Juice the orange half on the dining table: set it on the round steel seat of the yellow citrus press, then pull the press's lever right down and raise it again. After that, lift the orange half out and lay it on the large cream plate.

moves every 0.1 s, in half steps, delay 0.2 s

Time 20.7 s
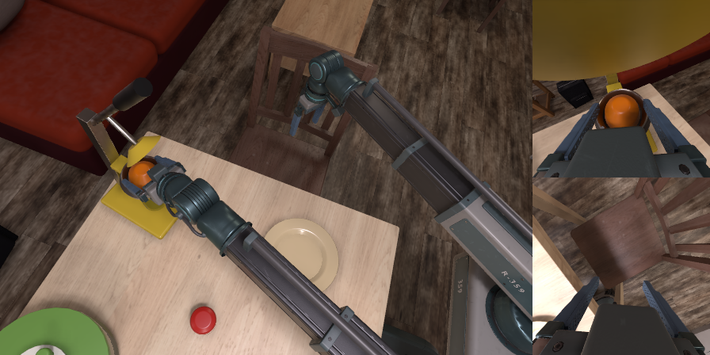C562 R552705401500600500581500558080e568642380 L449678342440558555567500574080e505642290

L559466449526500499500
L570460439535500492500
L570460439544498479500
L559462449550498469500
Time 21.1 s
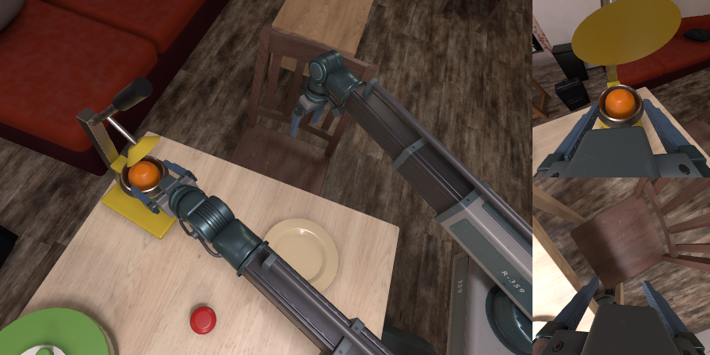C562 R552705401500600500581500558080e568642380 L458673334440550563567488574080e516642275

L541464461555500456500
L528462472558502443500
L520462477558504434500
L516458479556506431500
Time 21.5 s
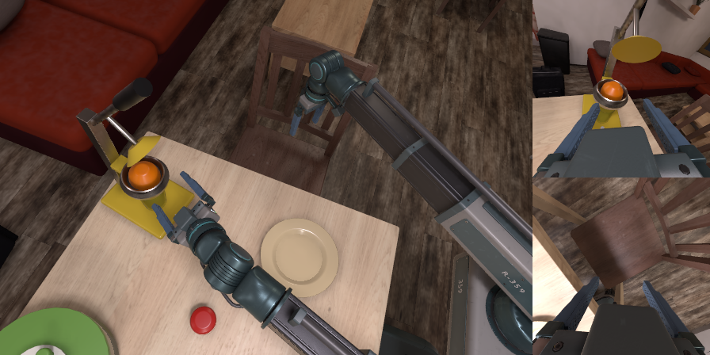C562 R552705401500600500581500558080e568642380 L469666324451538578556445562080e519642258

L513450482554508430500
L508442486552508430500
L499428490553510431500
L491414495557512433500
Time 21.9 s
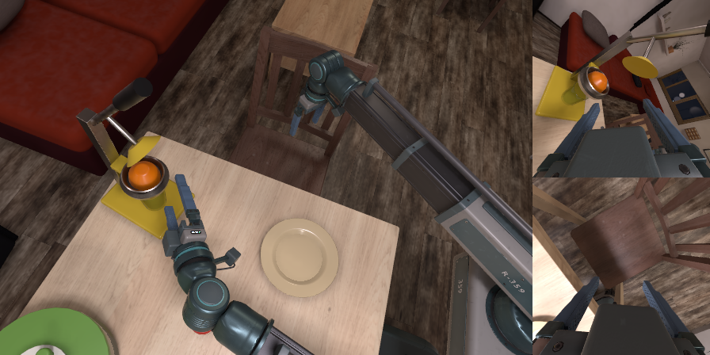C562 R552705401500600500581500558080e568642380 L472656320473522594512404526080e510642248

L483404497557514433500
L480398498557518433500
L479398497554524434500
L481400496553528436500
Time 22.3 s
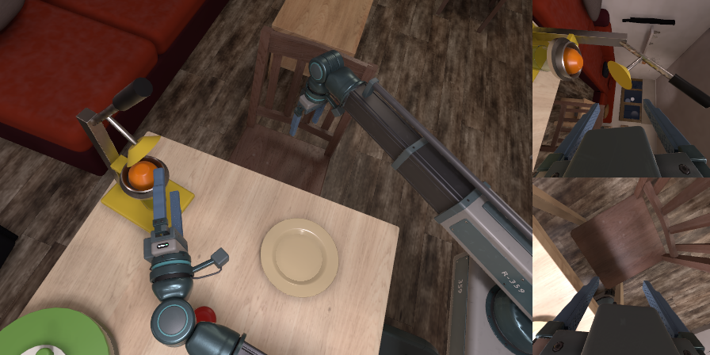C562 R552705401500600500581500558080e568642380 L470640320485497599469405492080e499642245

L484412495546528441500
L486424496539528449500
L490446497527522465500
L495464497516516479500
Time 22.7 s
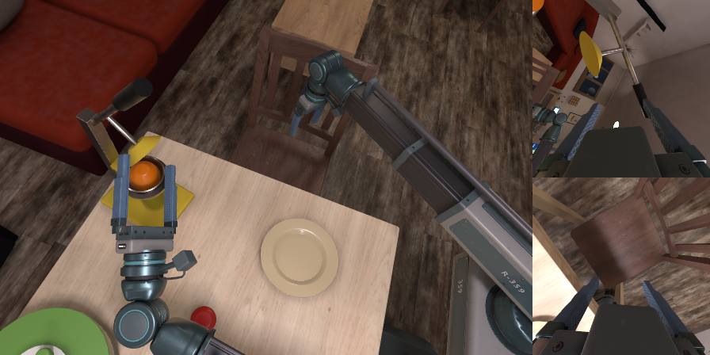C562 R552705401500600500581500558080e568642380 L465621319496467594428436474080e489642248

L499480497509508489500
hold
hold
hold
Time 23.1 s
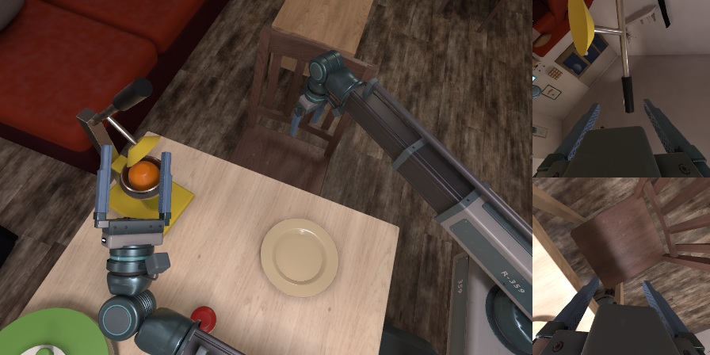C562 R552705401500600500581500558080e568642380 L464616319500458591417450476080e487642250

L501496498
R501486498e497490501 L501486498e497490501
R501470498e497474501 L501470498e497474501
R502454497e497460501 L502454497e499460502
R502442497e497454501 L502442497e498454503
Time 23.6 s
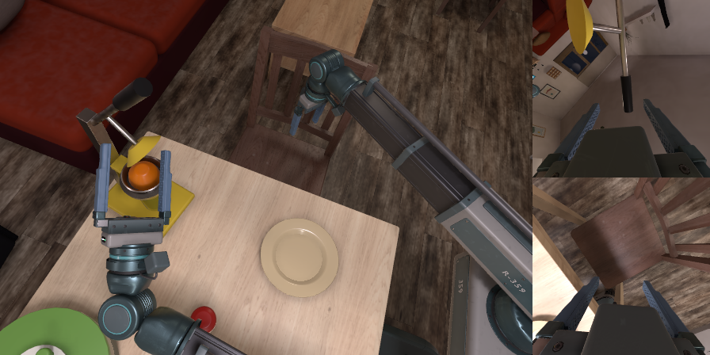C562 R552702401500600500581500558080e568639380 L464613319500457590417450476080e486639250

R501438498e497454501 L502438497e498454503
R501438498e496456502 L501442498e498456503
R501444498e496454502 L501448498497500501500e499454502
R501456498e496460502 L501462498e499460497
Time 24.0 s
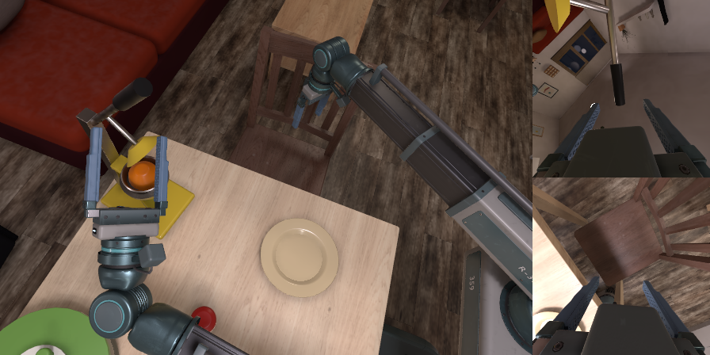C562 R552692401500600500581500558080e568629380 L464602319500456590417450475080e486629250

hold
L502496497
hold
hold
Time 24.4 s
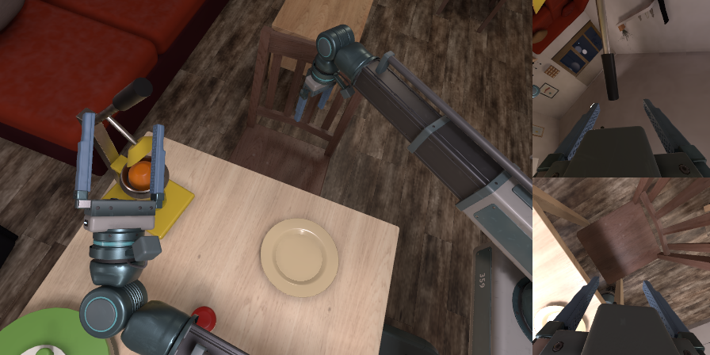C562 R552687401500600500581500558080e568624380 L464598319500457591417449476080e486624250

hold
L503496511
L502496529500500500460
L501496551500500500460
L501496567500502500460
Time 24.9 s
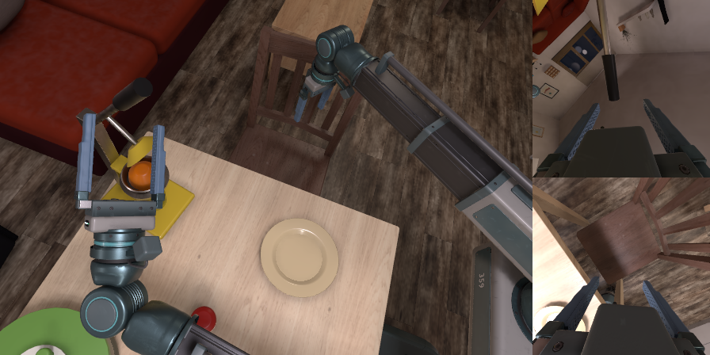C562 R552687401500600500581500558080e568624380 L464598322500457591417449476080e486624253

L501496570
L503498564499500502464
L503498543
L505498524
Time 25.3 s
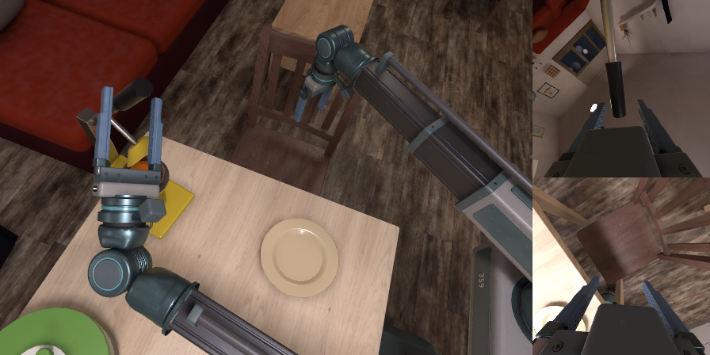C562 R552687401500600500581500558080e568624380 L464598336500458591417449477035e485624266

L512506507495498504500
L520518498491496508500
R501498498 L534536489481494517500
L546556485472494525500
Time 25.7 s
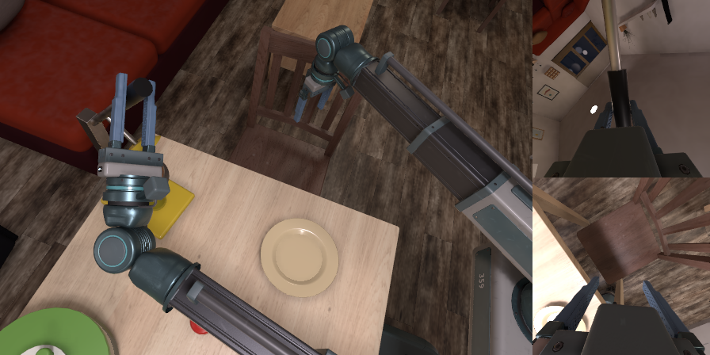C562 R552687401500600500581500558080e568624380 L465600338499460592419446476030e486624267

R500498500 L555572481464492535500
L555582481460492542500
L550586485460494546500
L544586488459496548500
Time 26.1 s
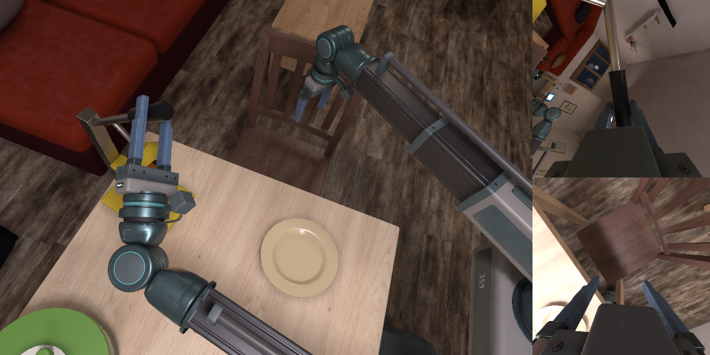C562 R552687401500600500581500558080e568624380 L474613333500481598435425485031e495624259

L538586490459500550500
R502500501 L534584494461504551500
L530580496461508551500
L526580499461510551500
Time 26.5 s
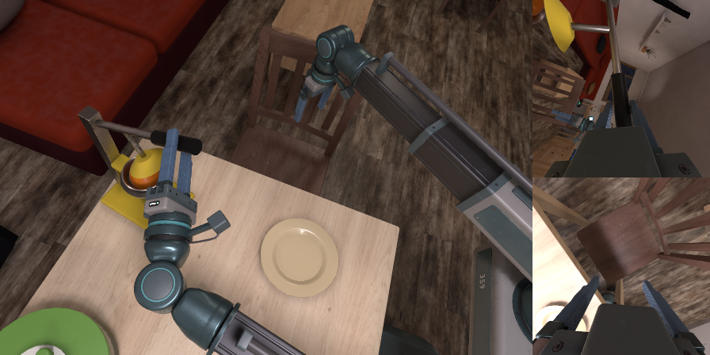C562 R552687401500600500581500558080e568624380 L479627330499504600461408503031e501624254

L523578500462512550500
L519576499463514548500
L515568497464516542500
L511560497468516535500
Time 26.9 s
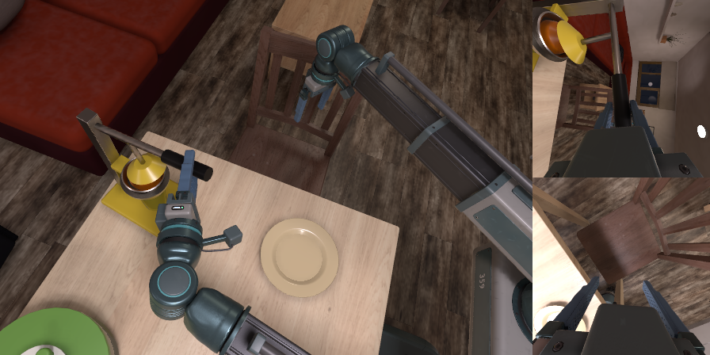C562 R553687401500600500581500558080e568624380 L483643328500530595500405530030e504624255

R500498500 L508552498472514528500
L506544497477512524500
L504538498479510520500
L502534497481510517500
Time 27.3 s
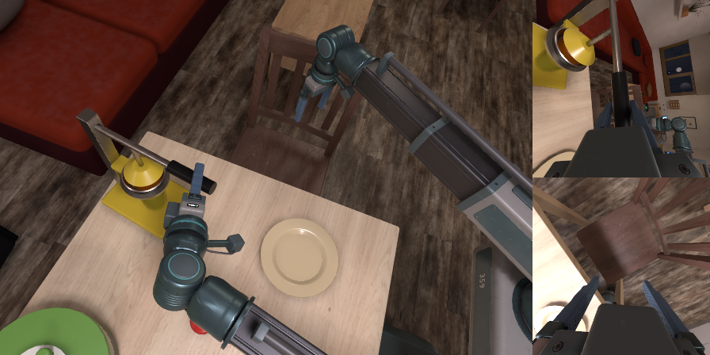C562 R553687401500600500581500558080e568624380 L484653328501545589521413544030e505624258

L502530497482508515500
L500530496483508513500
L500524496487506511500
L500520496491504508500
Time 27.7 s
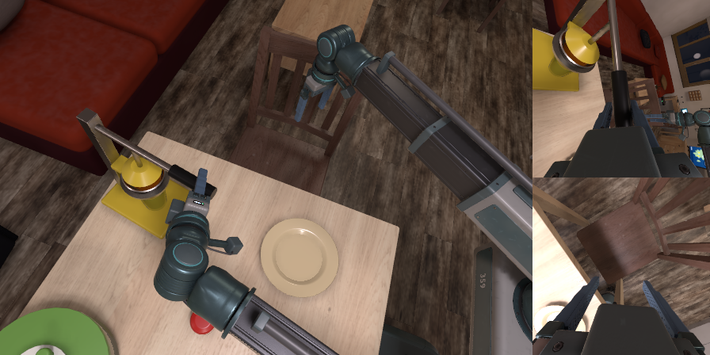C562 R553687401500600500581500558080e568624380 L485658328500554584532420551032e504624261

L500514496492504507506
hold
hold
hold
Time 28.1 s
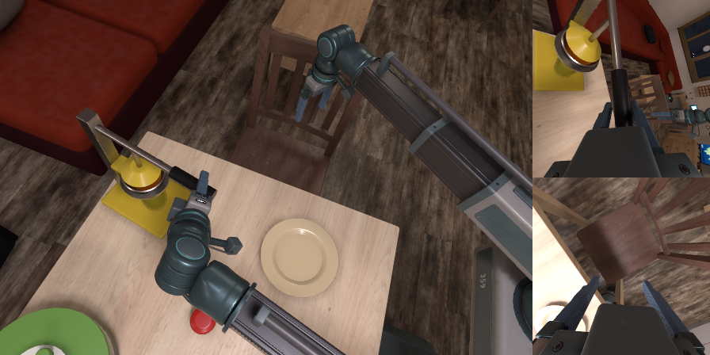C562 R553687401500600500581500558080e568624380 L485660328501557582536423553033e504624262

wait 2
L497498494503498499500
L497486494508494493500
L496466495518488485500
L495448497527484474500
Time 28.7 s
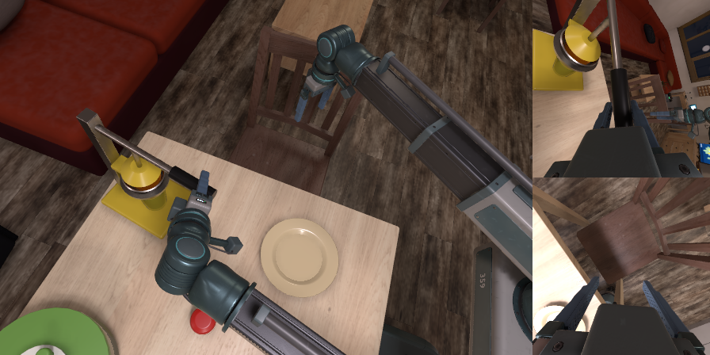C562 R553687401500600500581500558080e568624380 L485659328501555584532421552031e505624261

L492434498533480463500
L488428497536480458500
L484422495538482455500
L480420495537484452500
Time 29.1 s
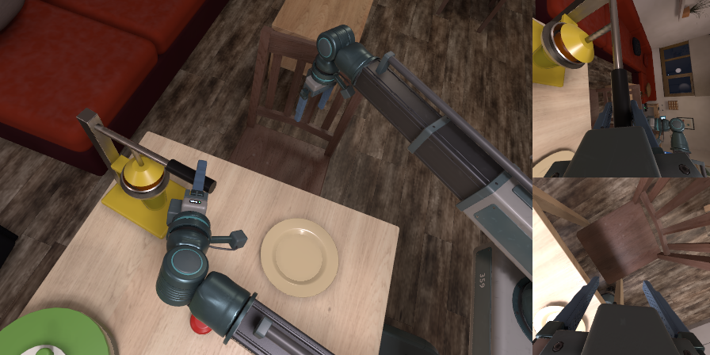C562 R553687402500600500581500558080e568624380 L485647330501536593505407536032e505624257

L477420496536488449500
L473420498537490448500
L469416501537494448500
L467414502539498449500
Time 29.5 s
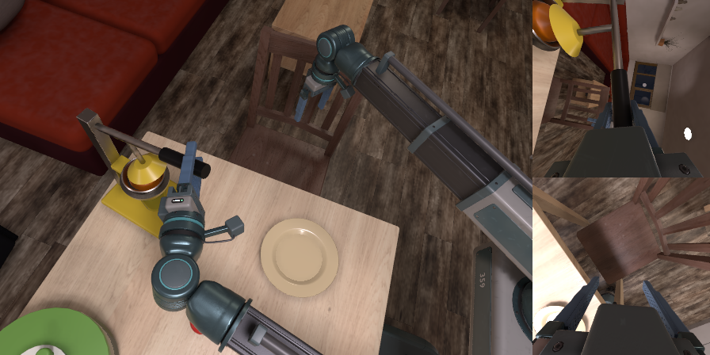C562 R553687401500600500581500558080e568624380 L482631332501511599468406511031e502624256

L462412506541502450500
L459410511541504452500
L457410515541508457500
L459418516538510462500
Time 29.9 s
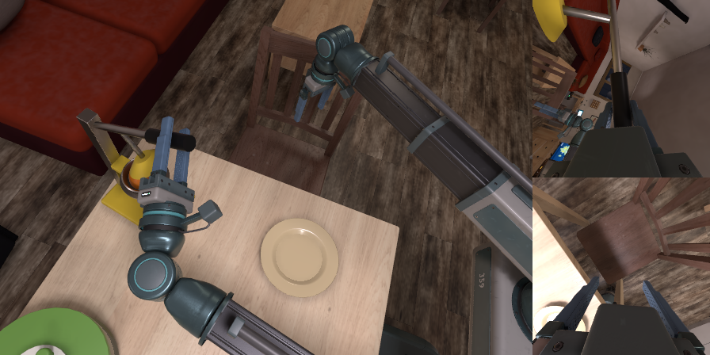C562 R552687401500600500581500558080e568624380 L473612336501480598433427486030e495624260

L464430511531508470500
R502496497 L473446507525506477533
L484462504517506487500
L496474500510504494500
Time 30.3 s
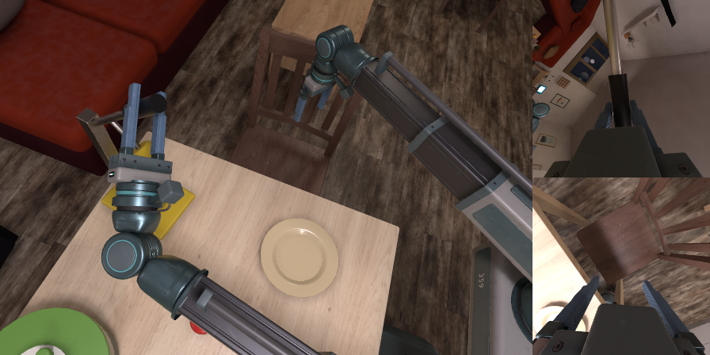C562 R552687401500600500581500558080e568624380 L465601339500462593419445478030e486624267

L502484497
L506490494503500499500
hold
hold
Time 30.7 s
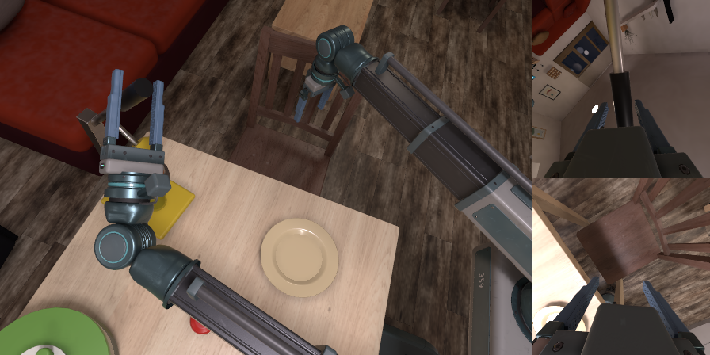C562 R553687401500600500581500558080e569624380 L465599340501458591417448477063e485624269

hold
L502496497
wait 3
L502496485
L502496469
L501500445498496503500
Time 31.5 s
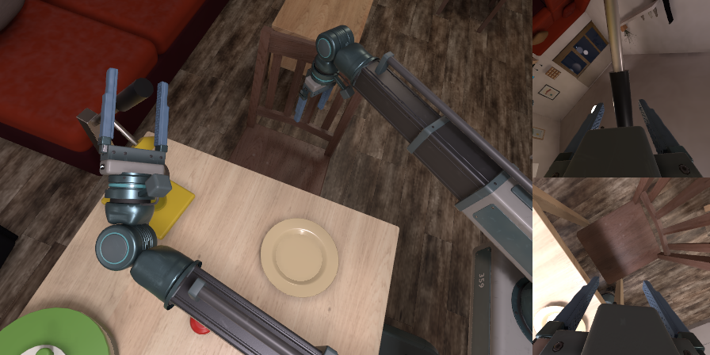C562 R552687401500600500581500558080e568624380 L464599339500458591417449477063e485624268

L502510432494492510500
L506526425484486523500
L507544428475480536500
L509564440464474551500
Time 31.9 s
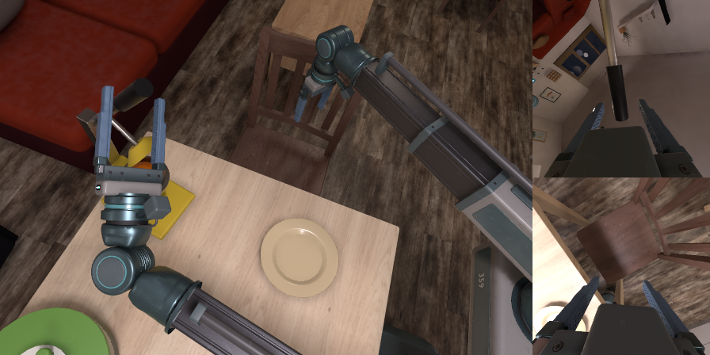C562 R552687401500600500581500558080e568624380 L465601328499461592421443475063e487624255

L512578456456470560500
L517588475450472566500
L521592487447476569500
L524592502444482569500
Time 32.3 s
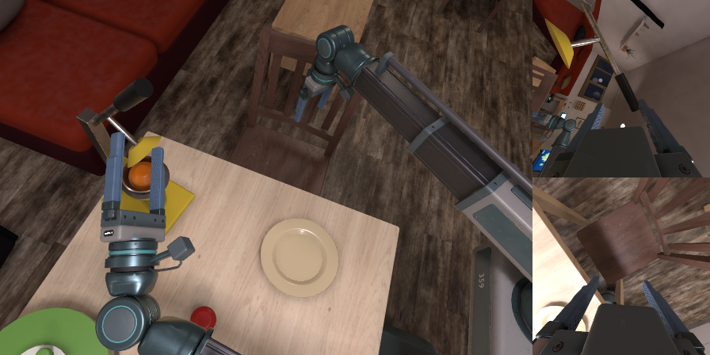C562 R552687401500600500581500558080e568624380 L467618317489489599460409485063e496624243

L525590512443486567500
L521580516445488568500
L511566518446490570500
L499554518447492571500
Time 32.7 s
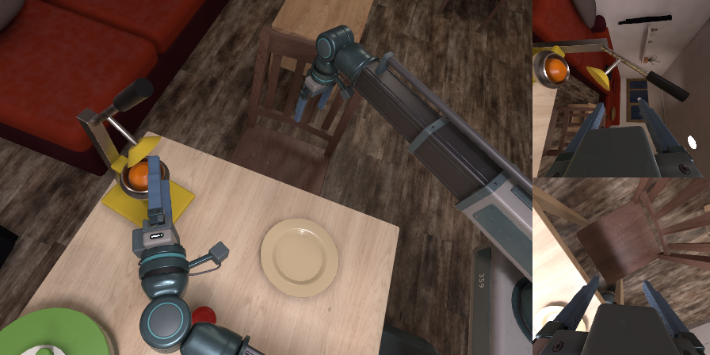C562 R552687401500600500581500558080e568624380 L471637319475519595510403522063e509624247

L490542517447492571500
L486536517444494569500
L482532520443496564500
L474532524442498557500
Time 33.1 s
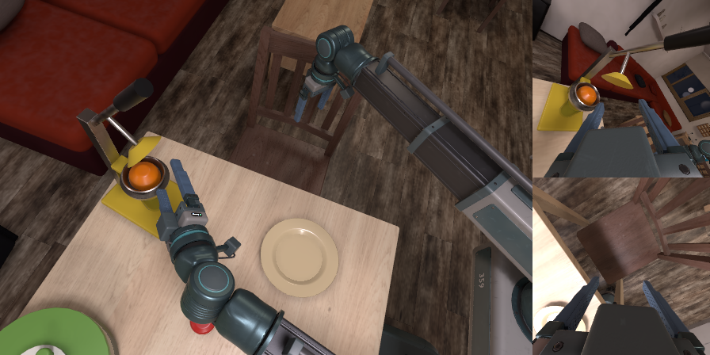C562 R552687401500600500581500558080e568624380 L470647323455535582553436556063e518624257

L468530528443500548500
L461528531450500536500
L460522530459500523500
L467516520471500514500
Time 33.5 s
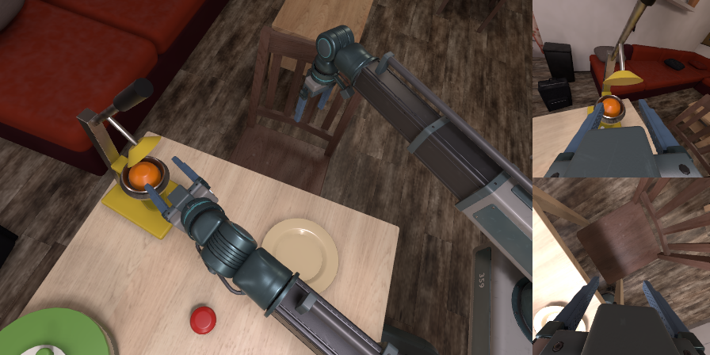C562 R552687401500600500581500558080e568624380 L463654330440546565567485572063e519624272

L480508511484500507500
L491502504494498503500
hold
L502496497500500500500
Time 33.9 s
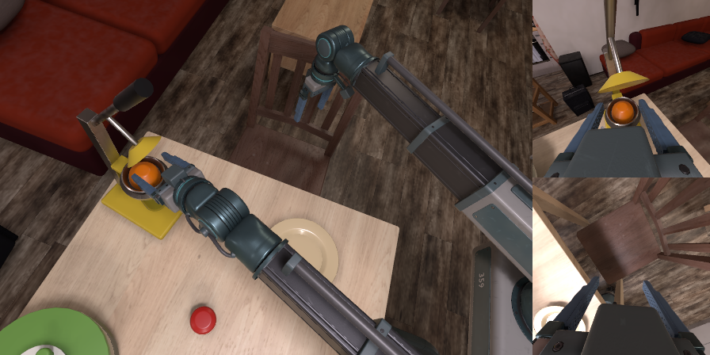C562 R552687401500600500581500558080e568624380 L458656334437551558568500574063e516624280

L502496497
hold
L501498498
R501506498e496510502 L501506498e499510502
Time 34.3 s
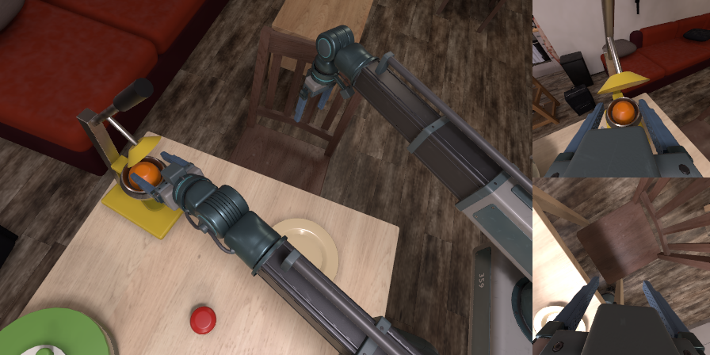C562 R552687401500600500581500558080e568624380 L458656334437551558568500574063e516624280

R501520498e496526502 L501520498e500526500
R501538498e496538502 L501538498e499538502
R501550498e499544502 L502550497e496544502
R501554498e499546502 L502554497e496546502
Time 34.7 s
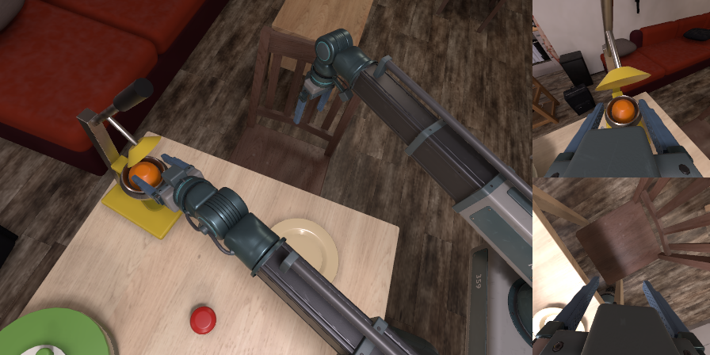C562 R552692401500600500581500558080e568629380 L458661334437551558568500574063e515629280

R501554498e497546501 L501550498e496546502
R501554498e497544501 L499548497e496544502
R501548498e497544501 L502542497e500544500
R502536497e497542501 L502530497e504542498
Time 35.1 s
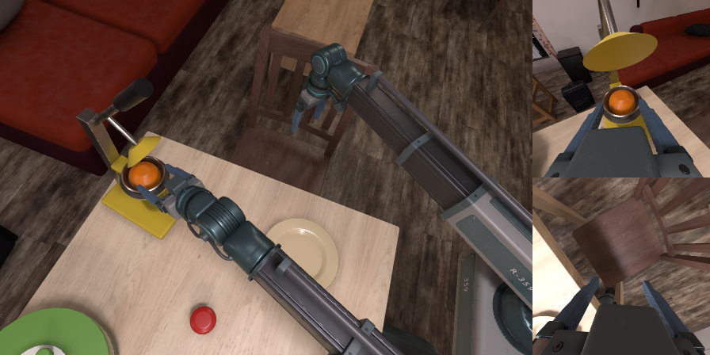C562 R552703401500600500581500558080e568639380 L458673334437552558568500574063e515639280

R502518497
R501500498
hold
hold
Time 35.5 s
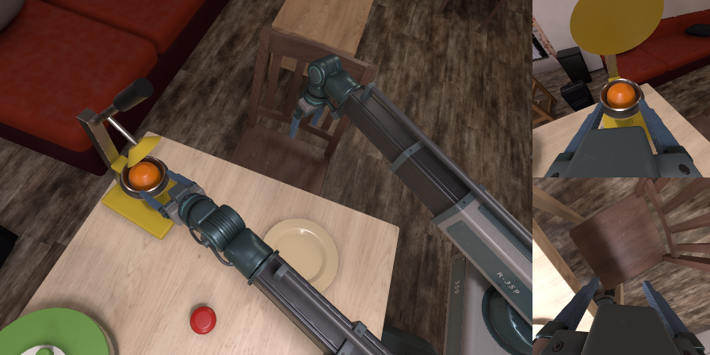C562 R552707401500600500581500558080e568644380 L458676334437551558568500574063e516644280

L498496499
L495498501
L489498507
L478498518
L469498526498500499500
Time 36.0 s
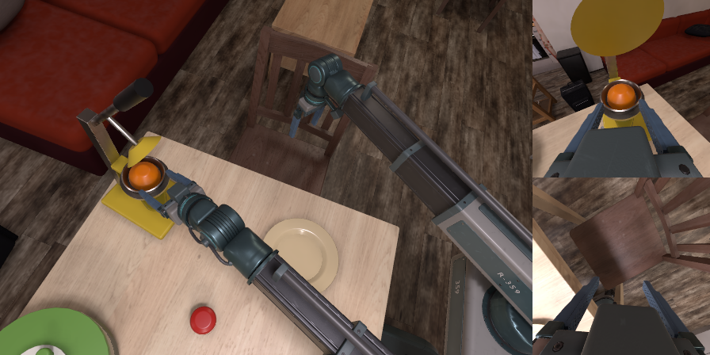C562 R552707401500600500581500558080e568644380 L457677335437551558568500574063e514644281

L465500528
L469502526498500499500
L478506518498500496500
L487510511496500495500
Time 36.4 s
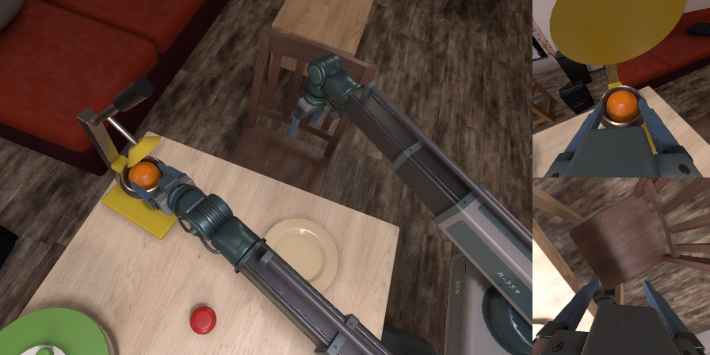C562 R552707401500600500581500558080e568644380 L450677341437552558568500574063e507644287

L494512503494500494500
L500512500494500494500
L501510498494500494500
L499510497496500495497
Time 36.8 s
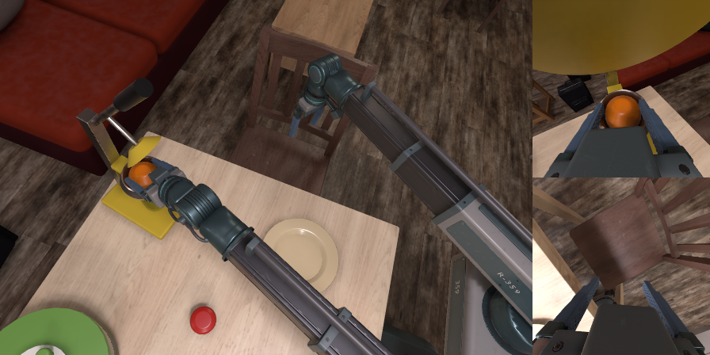C562 R553707401500600500581500558080e568644380 L448679343439556556568500574063e504644290

L499510497
L499510497496500495507
hold
hold
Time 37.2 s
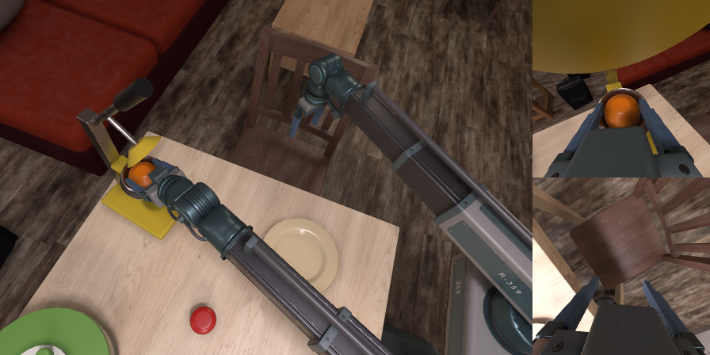C562 R553707401500600500581500558080e568644380 L448680343440558555568500574064e503644290

L499506497497500498500
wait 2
L499502497498500499500
L499498497500500500500
L499488497502500504500
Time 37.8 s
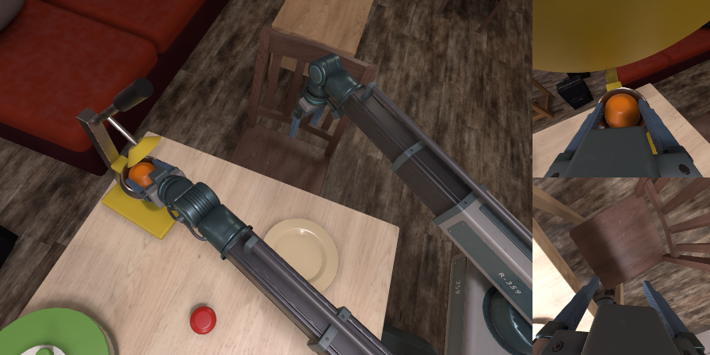C562 R553707401500600500581500558080e568644380 L448680343440558555568500574063e503644290

L502478497507500508500
L509466492512500511500
R502494497 L518462485512500511500
L531464474512502511500
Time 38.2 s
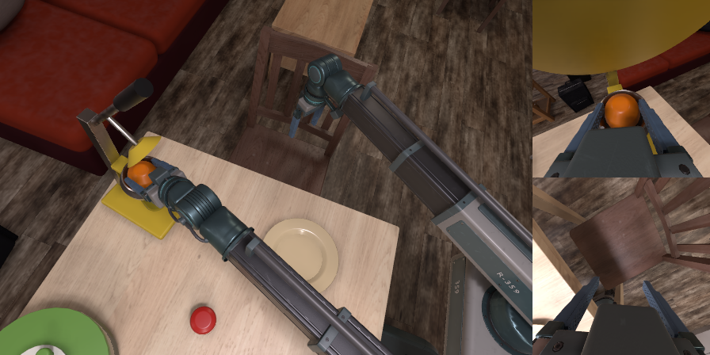C562 R552707401500600500581500558080e568644380 L448677342437552558568500574063e506644288

L547470467508504509500
L569480457506508506500
L582488453502512504507
L594494453502516501500
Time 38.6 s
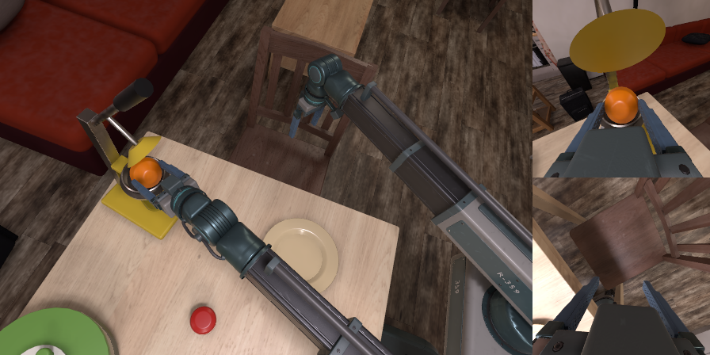C562 R552707401500600500581500558080e568644380 L460672335436544564571500571061e516644279

L601498457500520500500
L569498473500516500507
hold
L501498498500502500497
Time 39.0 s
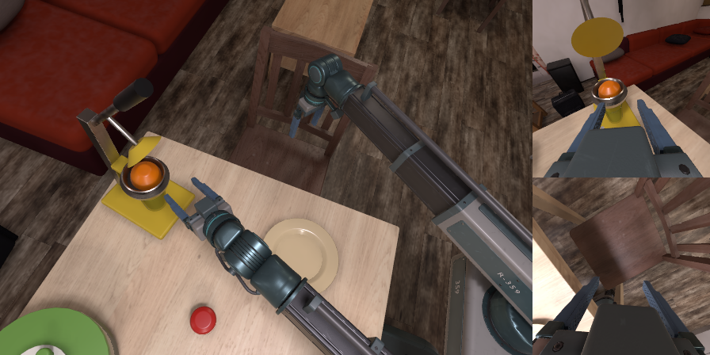C562 R553707401500600500581500558080e568644380 L476672327444543570578500562056e529644266

L498498499500500500500
L501496498500500500497
L502496497
L502496497500500500497
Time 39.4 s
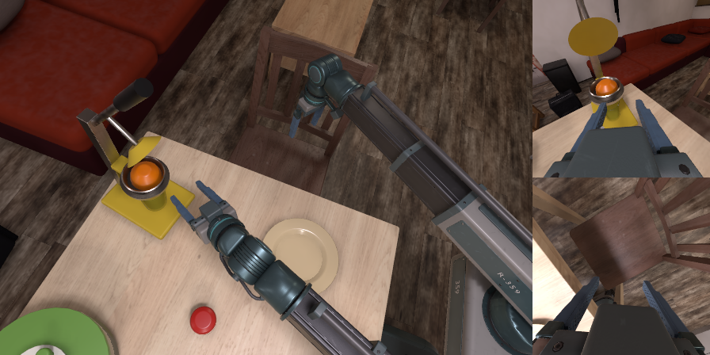C562 R552707401500600500581500558080e568644380 L476672328444544570578500562050e529644266

hold
L501496498500500500497
hold
L501496498500500500497
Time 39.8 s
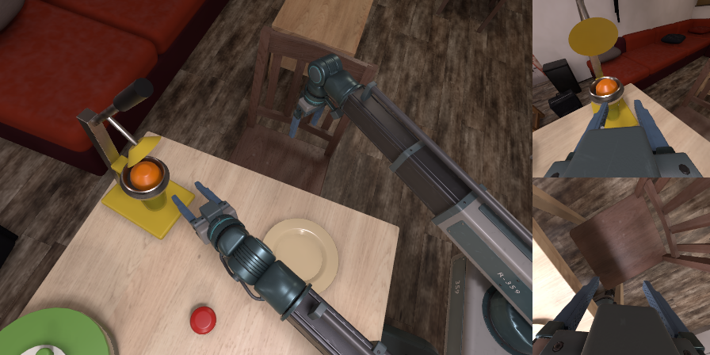C562 R552707401500600500581500558080e568644380 L476672327444544571578500562044e529644266

hold
L501496498500500500497
hold
L502496497500500500497
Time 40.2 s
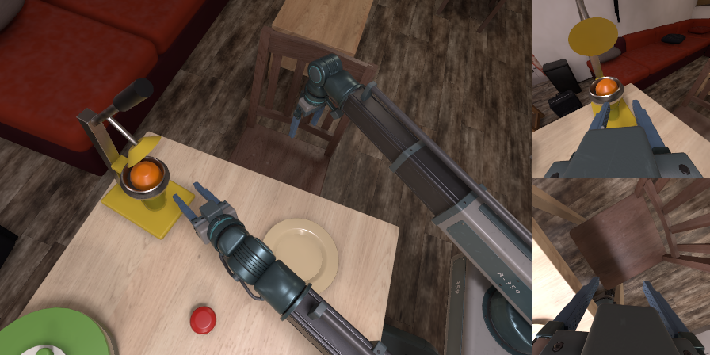C562 R552707401500600500581500558080e568644380 L476672328444544570578500562038e529644266

hold
L501496498500500500497
L501496498
L501496498500500500497
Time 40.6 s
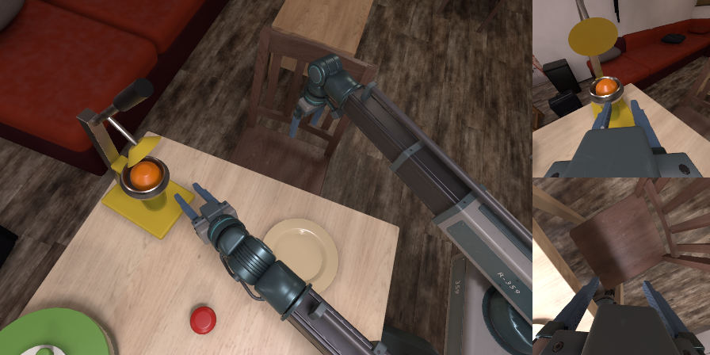C562 R552707401500600500581500558080e568644380 L476672328444544570578500562032e529644266

hold
L501496498500500500497
hold
L502496497500500500497
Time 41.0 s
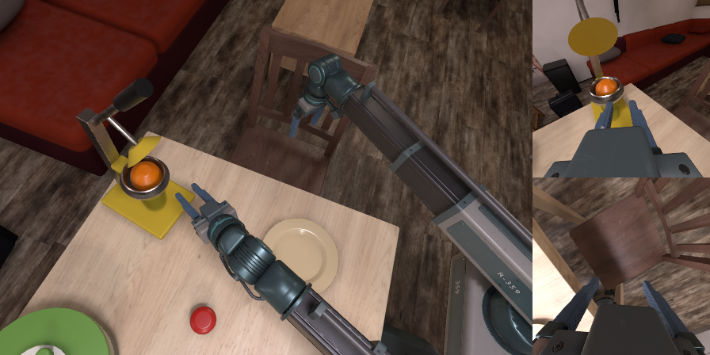C562 R552707401500600500581500558080e568644380 L476672328444544570578500562026e529644266

hold
L501496498500500500497
hold
L501496498500500500497
